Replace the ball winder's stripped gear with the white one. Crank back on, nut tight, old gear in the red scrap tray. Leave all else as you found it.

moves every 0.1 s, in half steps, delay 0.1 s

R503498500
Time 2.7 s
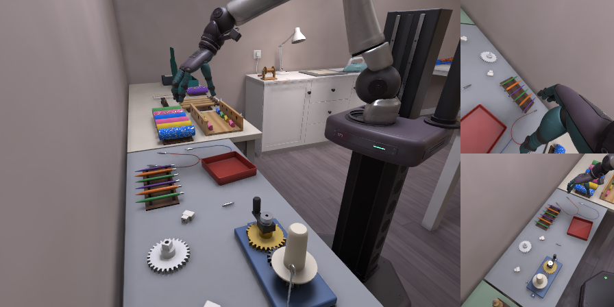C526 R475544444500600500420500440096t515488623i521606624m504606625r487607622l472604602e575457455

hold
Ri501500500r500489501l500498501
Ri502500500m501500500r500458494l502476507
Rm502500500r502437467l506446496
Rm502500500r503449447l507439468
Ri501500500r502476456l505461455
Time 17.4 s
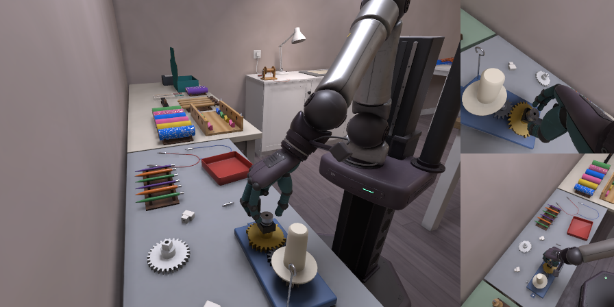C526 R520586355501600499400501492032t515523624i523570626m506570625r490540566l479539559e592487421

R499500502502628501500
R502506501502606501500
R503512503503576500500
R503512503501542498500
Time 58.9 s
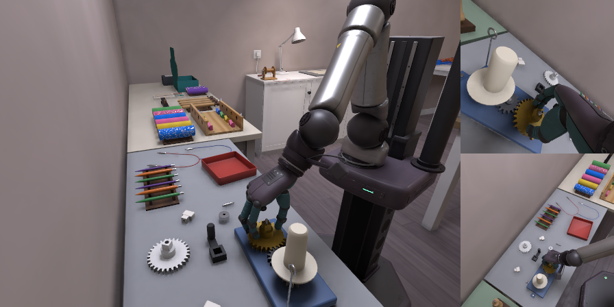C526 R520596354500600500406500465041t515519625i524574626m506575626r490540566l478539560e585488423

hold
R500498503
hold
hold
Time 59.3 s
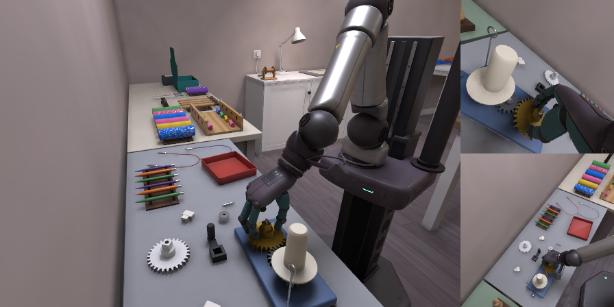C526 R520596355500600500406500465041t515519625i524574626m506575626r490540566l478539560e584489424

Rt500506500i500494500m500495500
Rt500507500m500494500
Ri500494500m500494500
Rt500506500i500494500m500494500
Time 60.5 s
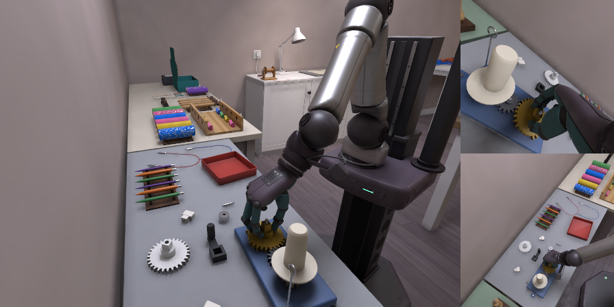C526 R520596355500600500406500465022t515528624i524564625m507565625r490540563l479539557e584489424

R500456503m499492497
R499422507r500500497l500500498
R497398516500502500500r500500497l500500498
R487404549
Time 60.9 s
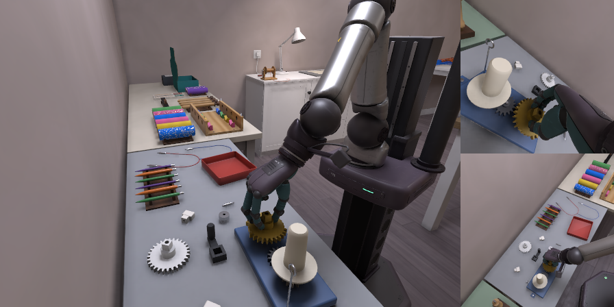C526 R520586355500600500406500466021t515528624i525564625m506565625r491540559l479539554e589487428

R477430588500504500500
R469460619500504500500r499501498l500501499
R466478632500506500500
R466490637500508500500
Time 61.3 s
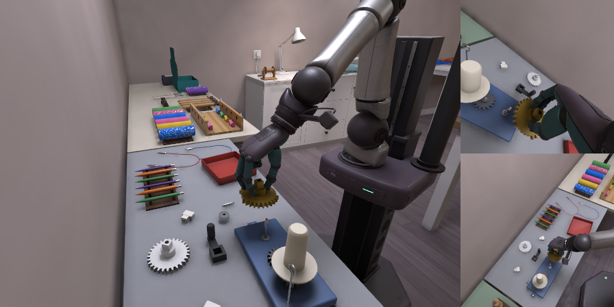C526 R515577372500600500405500468021t515528624i525564625m506565625r490541557l479540552e600484436

R465496639500510500500r500501499l500501499
R463502637500510500500
R463506637500510500500
R465510636502510501500r500502499
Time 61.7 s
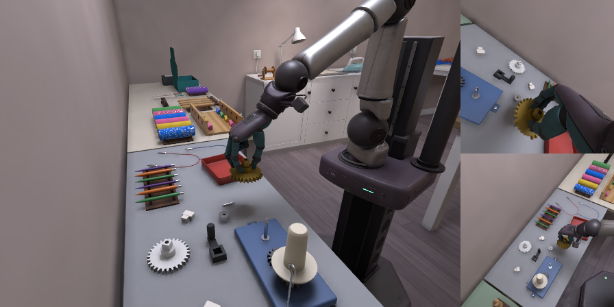C526 R510576392500600500404500473021t515528624i525564625m506565625r490541557l478541551e605484438

R465512636502510501500
R466516634502510501500
R466522634500510500500
R467528633500508500500
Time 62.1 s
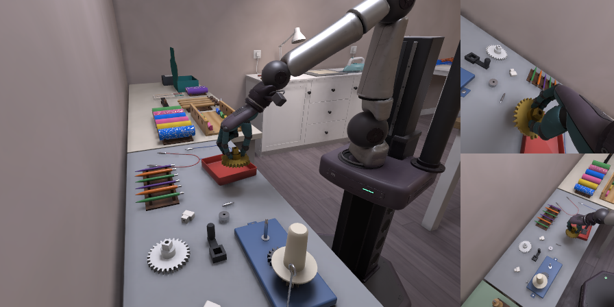C526 R503579418500600500402500480021t515528624i525564625m506565625r490543556l478541551e605484439

R470536627502506501500
R474540604502504501500
R480540578
R489534546
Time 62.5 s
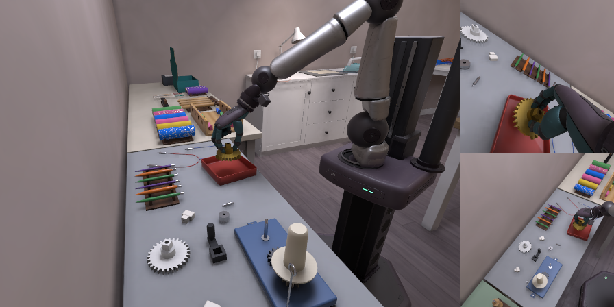C526 R498586436500600500402500483021t515528624i525564625m506565625r490543556l478541551e597485441

R495528524
R499520510
R500514503
R502508501500502500500
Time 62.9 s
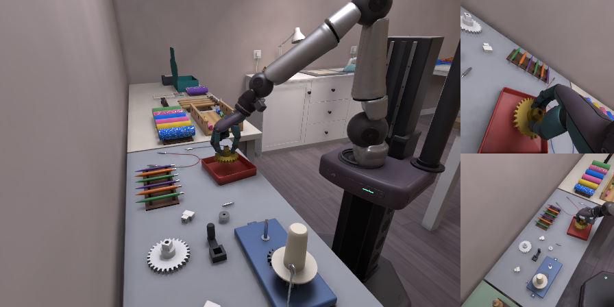C526 R497590440500600500402500483021t515528624i525564625m506565625r490543556l478541551e594485443

hold
hold
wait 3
R501498498
hold
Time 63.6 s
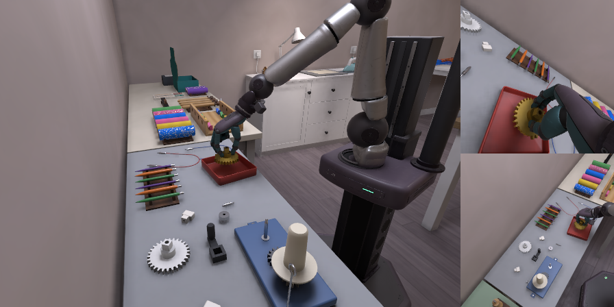C526 R497591440500600500401500483021t515528624i525564625m506565625r490543556l478541551e593485443

hold
hold
R503516500
R503532500
R502542501
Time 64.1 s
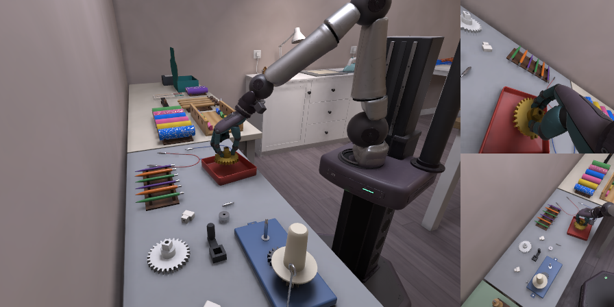C526 R497592439500600500401500483021t515528624i525564625m506565625r490543556l478541551e592486443

R500540500
R502532501
R502524501i497490497
R502514501
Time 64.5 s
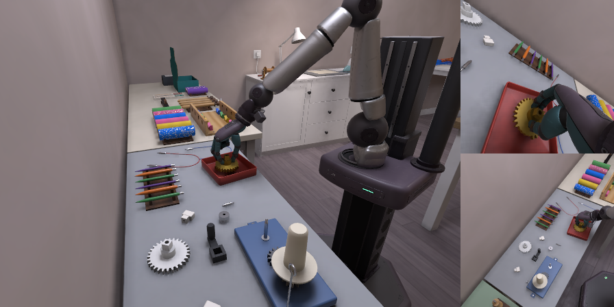C526 R497599439500600500401500483021t515528624i525564625m506565625r490543556l478541551e588487446

R500510500
hold
hold
hold
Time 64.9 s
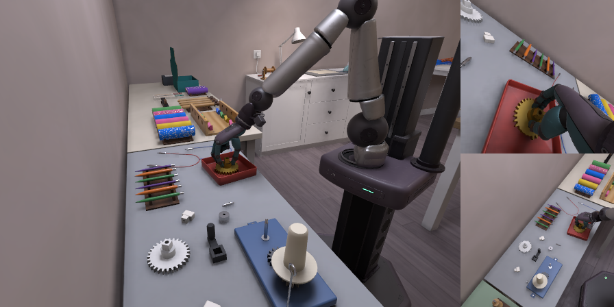C526 R497600439500600500401500483021t515528624i523564625m506564625r490543556l478541551e587487446

Rt502514497i499492498m500494498
Rt501505499i500497499m500498499
Rt500499500i500501500m500501500
Rt500497500i500503500m500503500
Rt500495500i499505500m500505500
Rt500492500i500509500m500509500r500498504l500500503
Rt500494500i500507500r500499504l500499503
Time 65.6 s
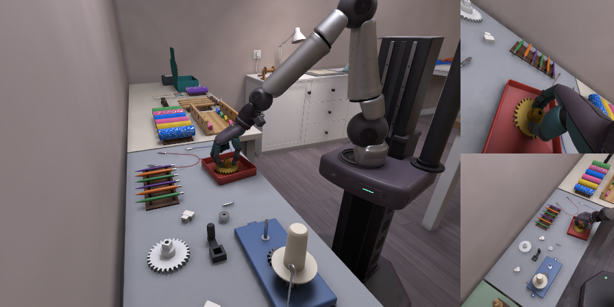C526 R497600439500600500401500483033t515522625i523570626m506570625r490542557l478541552e587487446

R502498501t500497500m501504500r500498507l501498506
hold
Rr500500503l500500503
Rr500500502l500500502
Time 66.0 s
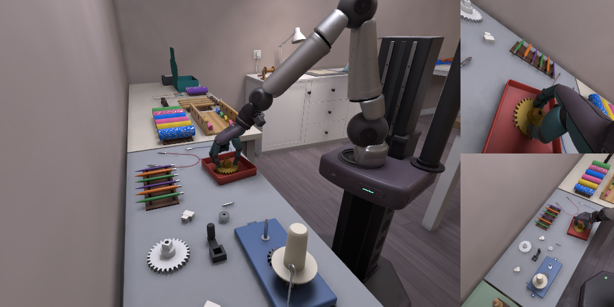C526 R497600439500600500401500483040t515519625i523575625m507574625r490541564l478540558e587487446

Rr500500502l500500502
R502496501
R502480501r500500502
R501460496
R492440475500498500500
R485432447500496500500
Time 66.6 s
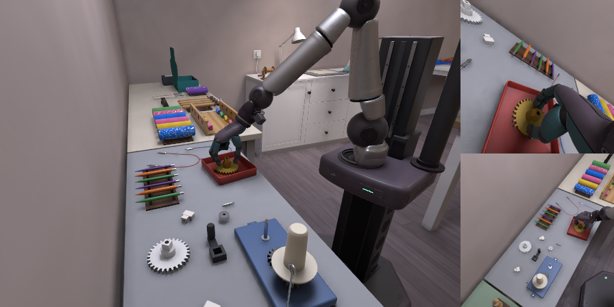C526 R497596439500600500401500483040t515519625i523575625m507574625r490541566l479539559e590486444

R476440418500494500500
R468454396500492500500
R463468384500492500500
R461478379500490500500
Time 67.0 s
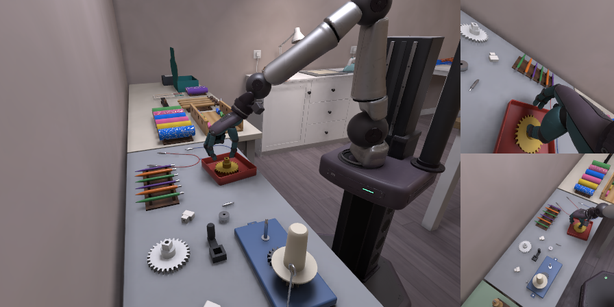C526 R493587425500600500402500480040t515519625i523575625m507574625r490541566l479539559e591486438

R463484378500488500500
R462486375500488500500
R462490375500486500500e452516469
R462492375499484502500e449518467
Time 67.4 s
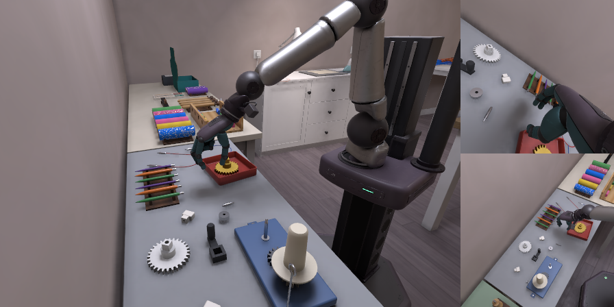C526 R486584404500600500404501473040t515519625i523575625m507574625r490541566l479539559e584488432

R463494378499484502500e446522464
R463496378499484502500
R464498376499486502500
R464500376500486500500
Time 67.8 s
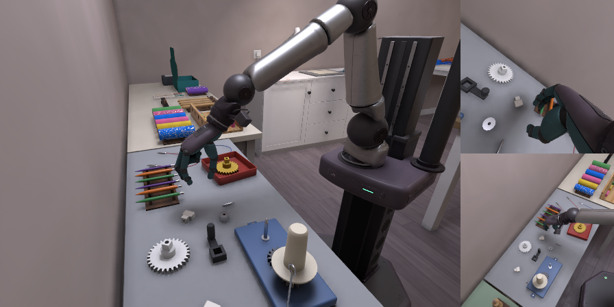C526 R479583382500600500407500464040t515519625i523575625m507574625r490541566l479539559e575492425

R462504375500488500500
R463508378500490500500
R463514384499492502500
R466518392499492502500
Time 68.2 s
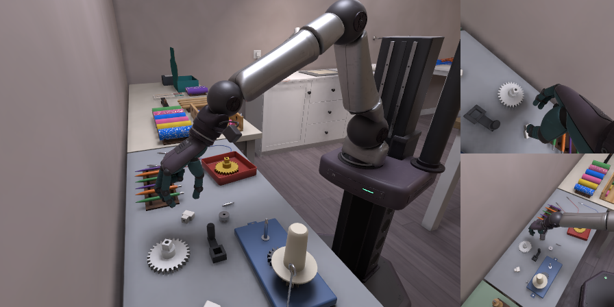C526 R473584361501600501409501458040t515519625i523575625m507574625r490541566l479539559e566499415

R474522414
R483522437
R490520465499498502500
R495518485
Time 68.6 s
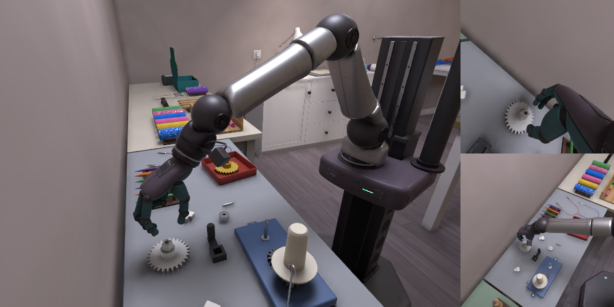C526 R468588347500600501411501455040t515519625i523575625m507574625r490541566l479539559e560505407

R498516496
R500510500
hold
hold
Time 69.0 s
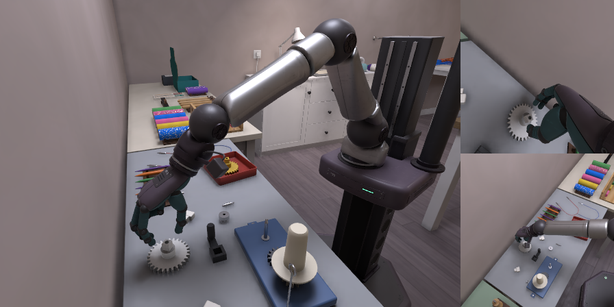C526 R468591345500600500411500455040t515519625i523575625m507574625r490541566l479539559e560506406

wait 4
R502498504
hold
hold
hold
